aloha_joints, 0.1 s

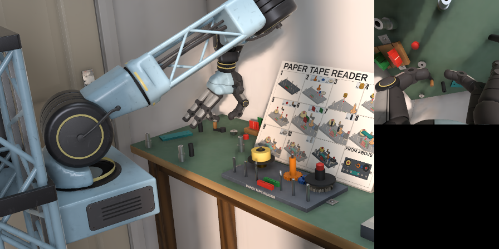R joints 9 66 68 92 -59 62 -102, 667 419 70, -5 14 -99, -99 10 6, 32, tips 0 -29 158, 30 125 157, 0 26 160, -30 124 157. Torso joints 459. Base. Camera -195 -1006 621, 43 85 -32, 87 -48 -9
[0.154, 1.146, 1.190, 1.612, -1.036, 1.084, -1.785, 0.21, 0.000, -0.029, 0.158, 0.030, 0.125, 0.157, 0.000, 0.026, 0.160, -0.030, 0.124, 0.157, 0.459, 0.000, 0.000, 0.000]

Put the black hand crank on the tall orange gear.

[0.054, 1.197, 1.165, 1.482, -1.048, 1.102, -1.798, 0.21, 0.000, -0.029, 0.158, 0.030, 0.125, 0.157, 0.000, 0.026, 0.160, -0.030, 0.125, 0.157, 0.460, 0.000, 0.000, 0.000]
